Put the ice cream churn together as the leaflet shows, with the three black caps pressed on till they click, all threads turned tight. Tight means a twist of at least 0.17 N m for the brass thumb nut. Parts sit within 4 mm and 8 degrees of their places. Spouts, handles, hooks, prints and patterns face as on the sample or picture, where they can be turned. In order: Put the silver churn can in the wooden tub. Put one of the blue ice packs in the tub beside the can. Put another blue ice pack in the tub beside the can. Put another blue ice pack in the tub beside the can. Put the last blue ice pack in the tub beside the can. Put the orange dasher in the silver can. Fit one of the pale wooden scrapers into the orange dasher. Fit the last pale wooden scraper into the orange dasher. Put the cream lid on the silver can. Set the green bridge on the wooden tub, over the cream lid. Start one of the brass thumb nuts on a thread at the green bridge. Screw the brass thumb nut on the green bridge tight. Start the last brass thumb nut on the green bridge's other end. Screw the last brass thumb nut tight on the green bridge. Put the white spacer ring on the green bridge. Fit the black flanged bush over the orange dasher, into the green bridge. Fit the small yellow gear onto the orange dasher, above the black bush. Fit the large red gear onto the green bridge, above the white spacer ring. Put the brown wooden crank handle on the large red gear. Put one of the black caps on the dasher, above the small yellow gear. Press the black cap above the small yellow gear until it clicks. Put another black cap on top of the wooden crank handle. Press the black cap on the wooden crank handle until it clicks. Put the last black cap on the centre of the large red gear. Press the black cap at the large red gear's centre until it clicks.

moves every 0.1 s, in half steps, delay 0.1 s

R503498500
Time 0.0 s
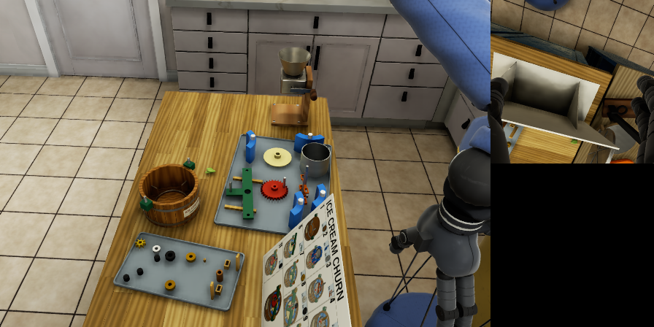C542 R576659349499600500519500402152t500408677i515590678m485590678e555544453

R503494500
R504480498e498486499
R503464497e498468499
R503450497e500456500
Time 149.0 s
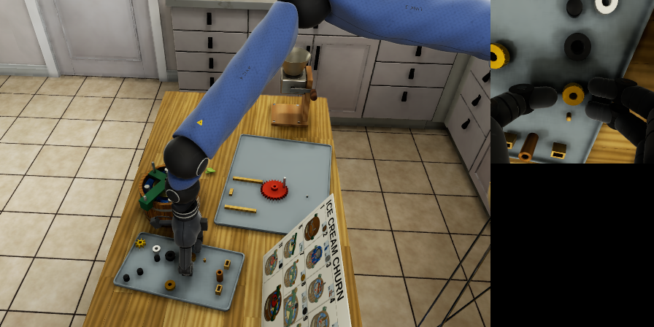C542 R468732417500600500506500600029t500473659i515525660m485525660e536587480

Rt500503500i500495500m500495500
Rt500503500i500495500m500495500
Ri500495500m500495500
Rt500503500i500495500m500495500
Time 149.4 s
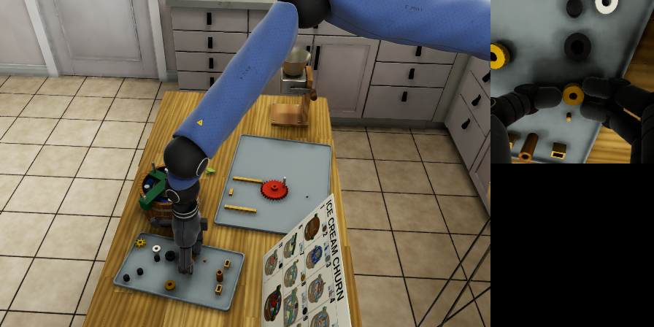C542 R468732417500600500506500600019t500477659i515519660m485519660e536587480

Rt500504500i500495500m500495500
Rt500504500i500495500m500495500
Rt500500499i500499499m500499499
Rt500503498i500497498m500497498
Rt500506496i500495497m500495497
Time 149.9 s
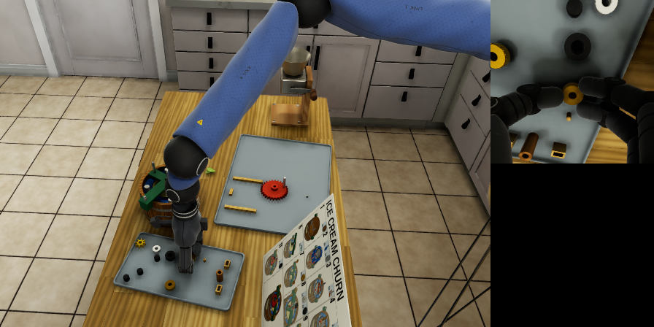C542 R468732417500600500506500600014t500479660i515516661m485516661e536587480

Rt500507496i500494497m500494497
hold
R501486498t500508497i500493497m500493497
R503470500t500507497
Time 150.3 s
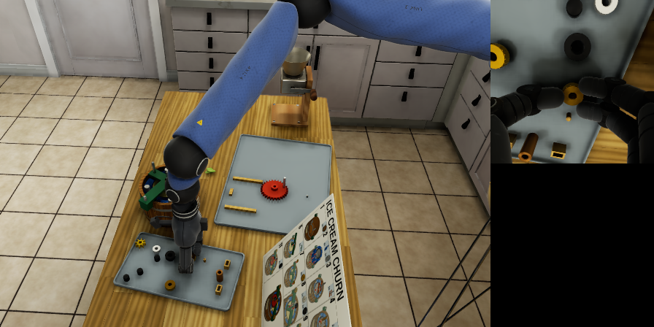C542 R468732417500600500506500600014t500480658i515516661m485516660e536587480

R507446511
R517424527501498498500
R522414555501494498500
R521418583500492500500
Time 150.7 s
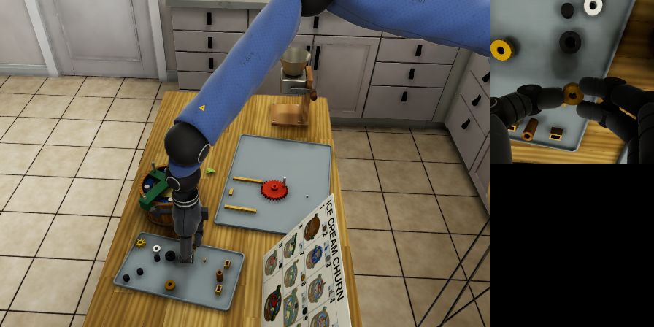C542 R469723420500600500506500600013t500480658i515516661m485516661e538580484

R518428606500492500500
R509438617501490498500
R498448621500490497500
R491452620500490497500e540496565
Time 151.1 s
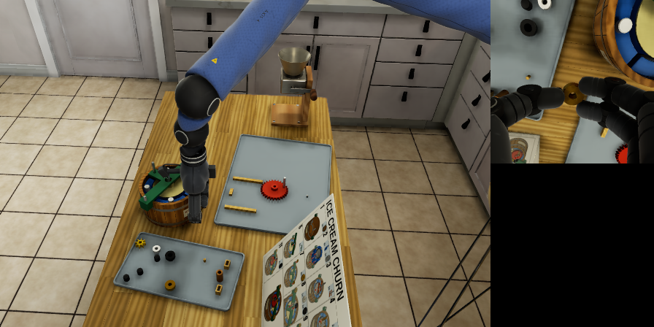C542 R472708441499600500499500600013t500480658i515516661m485516661e548568501

R485458623501490498500e536504559
R481464625503490500500i500492496m500492496e531494544
R480472617502492501500e524490531
R483486604
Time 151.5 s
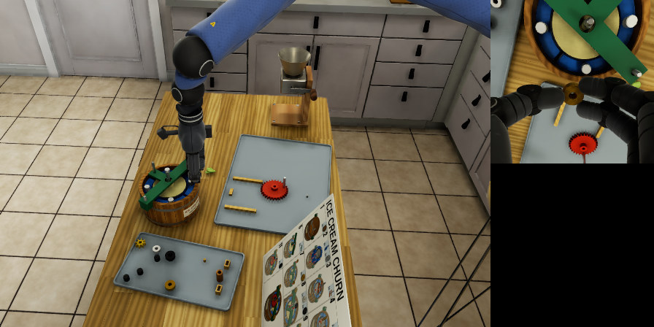C542 R469699467500600500492500600013t500480658i515516661m485516661e557565514

R487498578501498498500
R494510545503498500500
R499514517
R500508506502500501500
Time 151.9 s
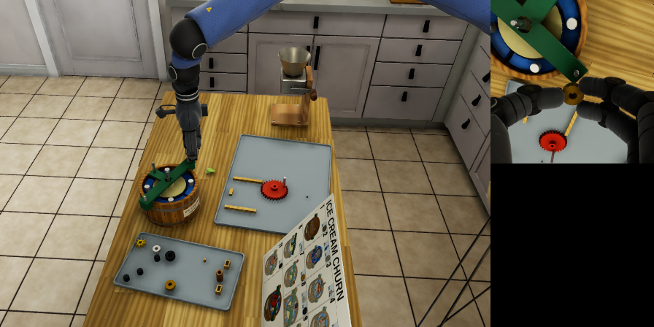C542 R466699485501600500489500599013t500480658i515516661m485516661e560565518

hold
R504498498
hold
hold
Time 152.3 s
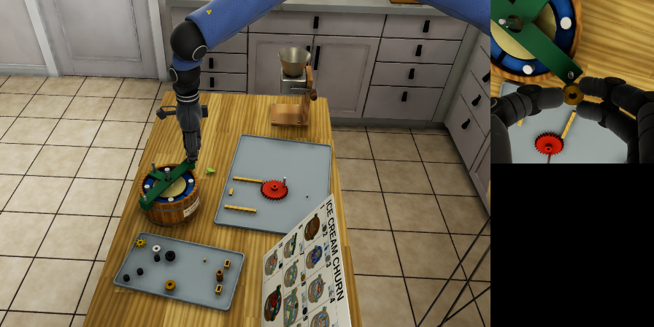C542 R466700486500600500489500599013t500480658i515516661m485516661e560566518

hold
hold
Rt500506498i500492495m500492495
R501496496
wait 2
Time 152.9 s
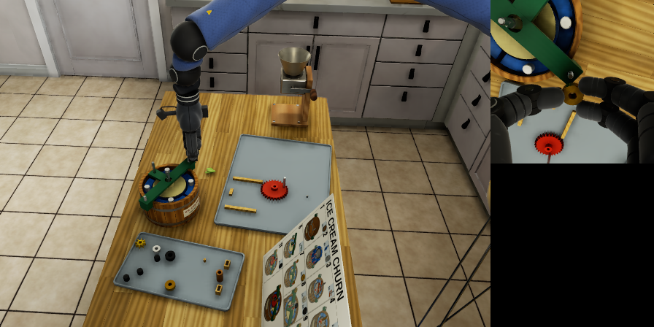C542 R466701486500600500489500599013t500480659i515516661m485516661e560566518

R503496497
R500498497
R495498496
R492500494497500500500
R491502492
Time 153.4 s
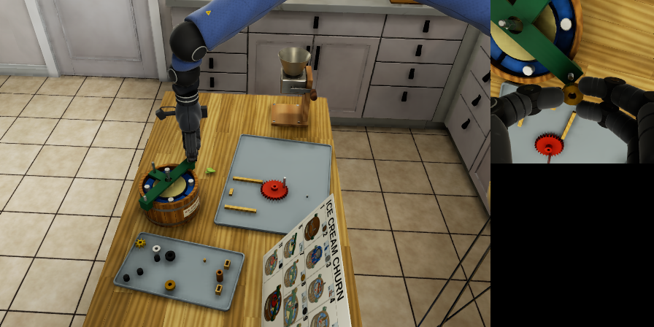C542 R465701486500600500489500599014t500479659i515516661m485516661e559566518

R492502494
R494502495
R494502495
R498504496
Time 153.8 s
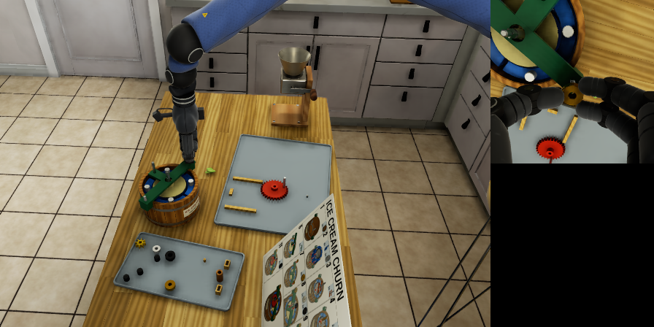C542 R463702485500600499489501599014t500479659i515516661m485516661e558568517

R500506497
R503508500
R501510498
R503508497
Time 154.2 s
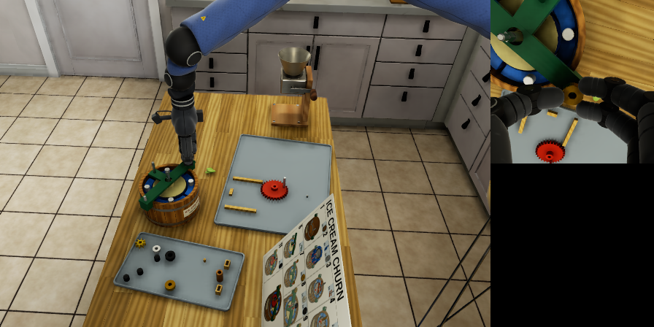C542 R463704485500600499489501599014t500479659i515516661m485516661e557569516

hold
hold
R503498497500510500500
R503498497500524500500
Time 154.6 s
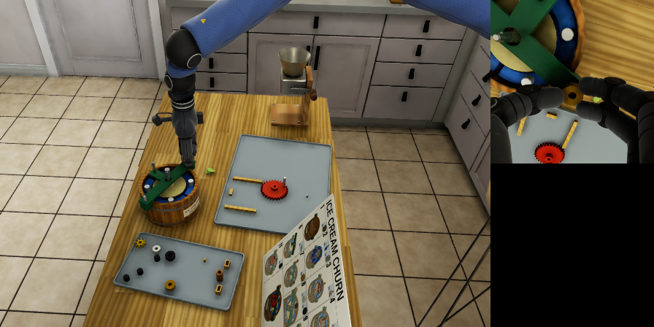C542 R462705485500600499489501599014t500479659i515516660m485515660e557570516

R503498497500546500500
R503498497500566500500
R503498497500584500500
R503498497500598500500
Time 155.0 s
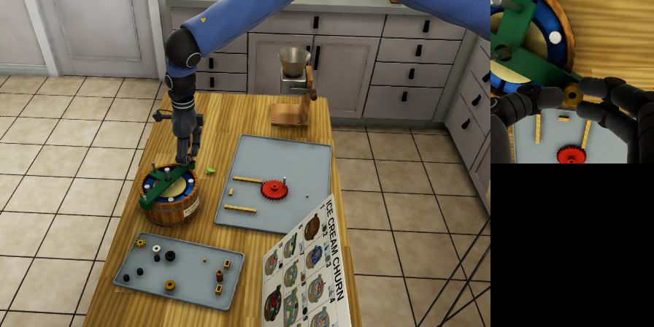C542 R462705485500600499520501598014t500479659i515516660m485515660e558573518

R503498497500604500500e503542513
R503498497500606500500
R503498497500604500500
R503498497500604500500e499536504
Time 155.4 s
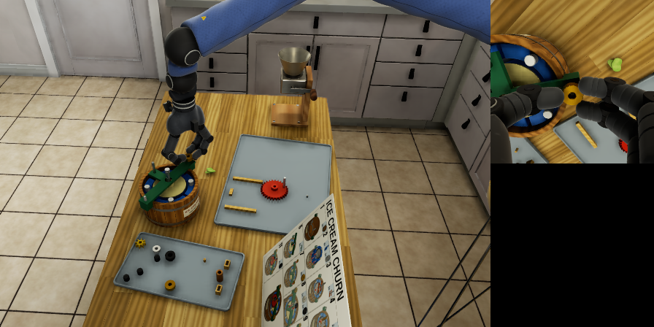C542 R462705485499600499581501559014t500479659i515516660m485515660e560581522

R503498497498604499500
R504498495498602499500
R504498495500600500500t500506498m500494497
R504498495501600498500e494528495
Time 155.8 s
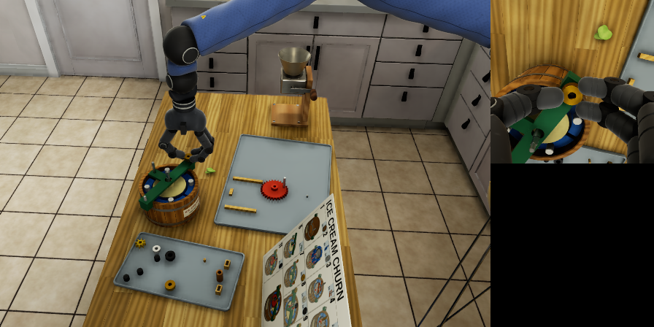C542 R462705485499600500599501488014t500479659i515516660m485515660e560587524

R503498497501600498500
R504498495500600500500
R504500495500602500500
R503500497498600499500
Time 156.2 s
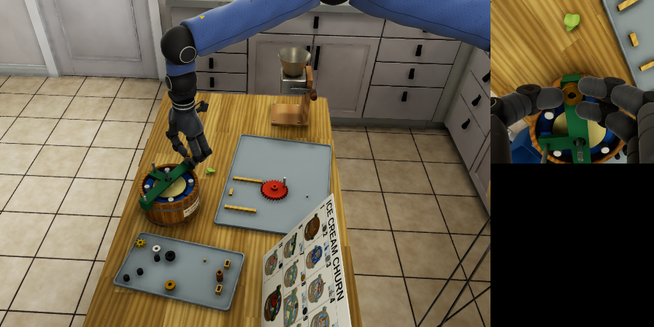C542 R462705485499600501565502424014t500479659i515515660m485515660e561593524

R503500497500600500500
R504500495501600498500e491524489
R504500495501600498500
R504500495498600499500
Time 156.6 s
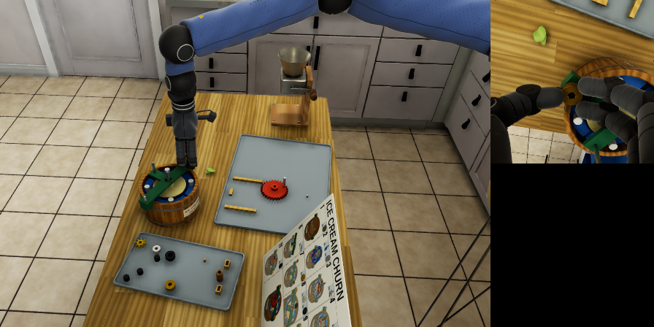C542 R462705485500600502497502400014t500479659i515515660m485515660e560598524

R504500495500600500500e495522493
R504500495500600500500
R504500495500600500500e491514492
R504500495498600499500e491508492
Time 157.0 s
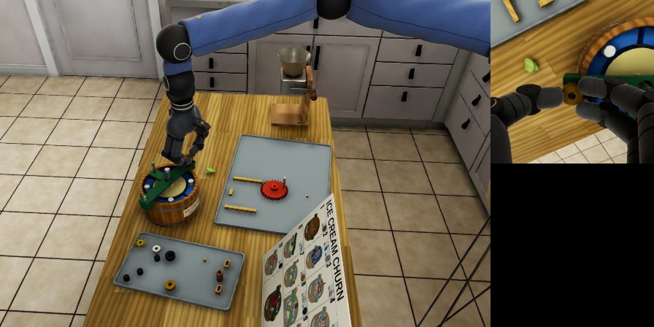C542 R462705485501600501431501428014t500479659i515515660m485515660e560602524

R504500495500600500500e492504494
R504500495500600500500e495506496
R504500495500598500500e495502496
R504500495500590500500e494480495
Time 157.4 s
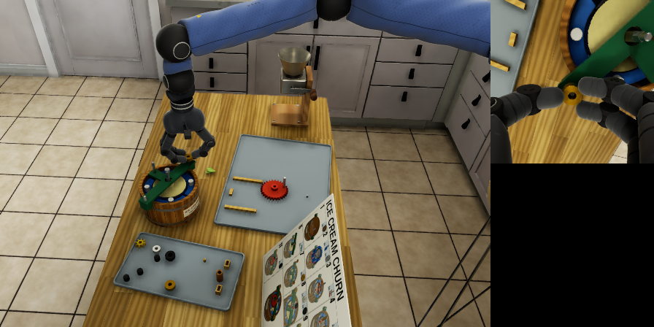C542 R462705485501600500400501493014t500479659i515516660m485515660e560602524

R504500495500580500500
R504500495500560500500
R504500495500540500500
R504500495500520500500
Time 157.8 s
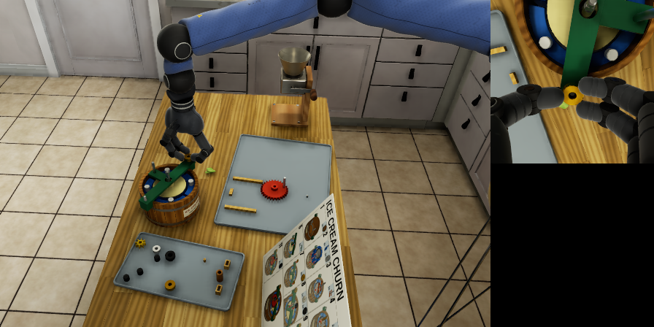C542 R463705485501600499413501548014t500479659i515516660m485516660e561600524

Re484436484
Re486436483
Re486436483
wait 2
R505504494t500504498i500494496m500495497
R506510492502494501500t500501499i500498499m500498499e498494496
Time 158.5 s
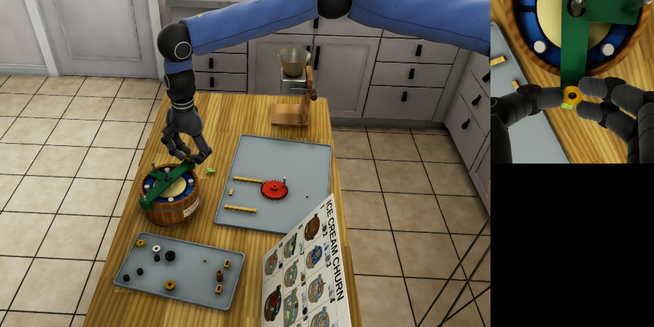C542 R463705485501600499417501556014t500479659i515516660m485516660e561601525

R508510494502484501500t500499500i500501500m500501500
R508508494502470501500t500497501i500502501m500502501
R507508495500450500500t500496501i500503501m500503501
R503504497500430500500t500495500i500503500m500504500
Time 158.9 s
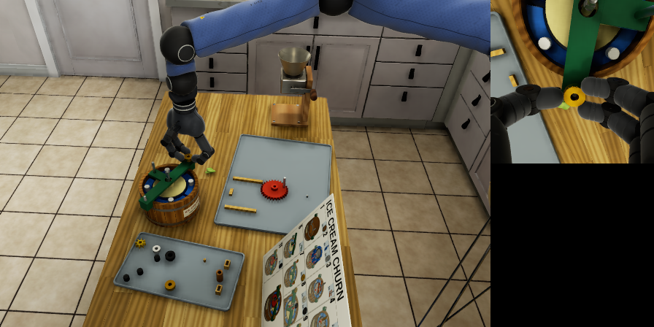C542 R463706485500600500410499544018t500478659i515519660m485518660e561599525

R501500498500414500500t500497500i500505500m500507500
R501496498500402500500i500505500e491476492
R503494500500398500500i500503500m500503500
R503494500502398501500i500501500
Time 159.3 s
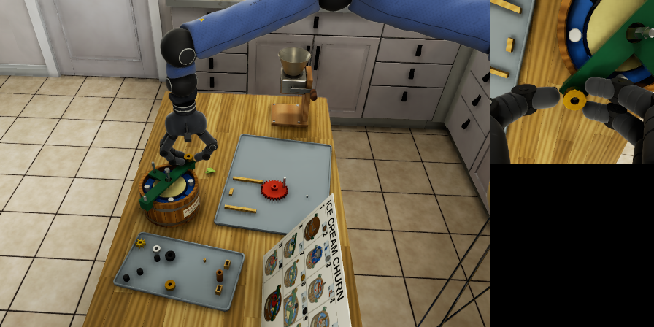C542 R463707485500600500402500481027t500474659i515524661m485524660e561596525

R501494498499400502500t500501500m500499500e494478492
R500496500500400500500
R498496499500398500500
R500500497502398501500e492478488
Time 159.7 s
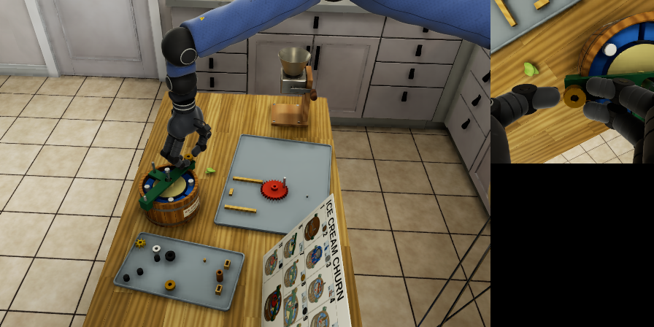C542 R463707485500600500440500420026t500475659i515524661m485524660e560590524

R500496497500398503500
R501494498500398500500
R501496498500398500500e489476483
R498496499500398500500
